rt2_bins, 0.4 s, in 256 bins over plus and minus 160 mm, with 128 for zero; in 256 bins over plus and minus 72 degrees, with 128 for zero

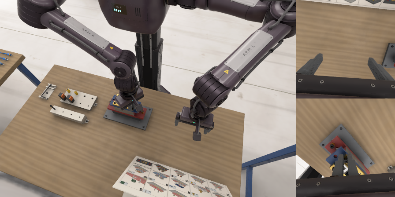R 403 89 151, 0 0 -100, 81 -59 0, 9. L 423 361 172, 0 0 -100, 1 -100 0, 110. Base. Camera 709 287 857, -46 -18 -87, -31 95 -3

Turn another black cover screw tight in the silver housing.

0 130 126 128 128 128 77 255 128 128 128 128 128 128 0 128 128 128
